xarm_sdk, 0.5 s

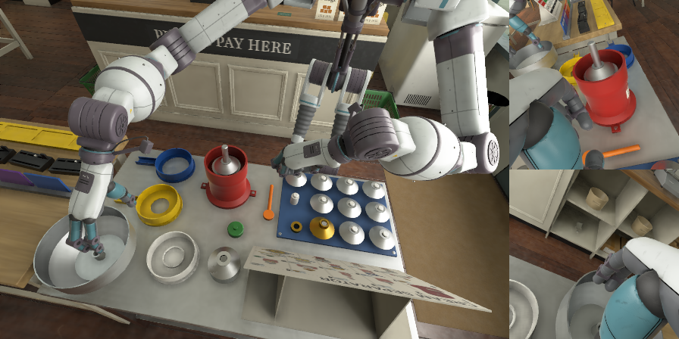R 875 -382 157, 0 0 -100, 100 3 0, 107, tips 21 -6 153, 30 121 154, 6 121 155. L 556 -20 171, -23 -10 -97, -40 92 0, 17, tips 24 -32 133, 25 -85 136, 8 -54 93. Camera 1017 26 712, -60 -22 -77, -37 93 3
right.set_servo_cartesian([874.8, -381.6, 157.1, 180.0, 0.1, 91.8])
right.set_gripper_position(761)
right.move_thumb(20.8, -5.8, 153.1)
right.move_index(30.3, 121.2, 154.4)
right.move_middle(5.8, 121.2, 154.6)
left.set_servo_cartesian([555.6, -19.6, 171.3, 179.9, -14.5, -156.5])
left.set_gripper_position(122)
left.move_thumb(24.0, -32.0, 133.2)
left.move_index(25.3, -84.9, 135.6)
left.move_middle(8.4, -54.0, 92.6)

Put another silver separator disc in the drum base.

right.set_servo_cartesian([874.5, -381.9, 157.1, 180.0, 0.1, 91.8])
right.move_thumb(20.9, -5.7, 153.1)
right.move_index(30.2, 121.2, 154.4)
right.move_middle(5.9, 121.4, 154.6)
left.set_servo_cartesian([467.2, -16.8, 95.4, 180.1, -10.7, -159.9])
left.set_gripper_position(125)
left.move_thumb(24.1, -31.3, 133.3)
left.move_index(25.0, -84.9, 135.5)
left.move_middle(8.4, -54.0, 92.8)
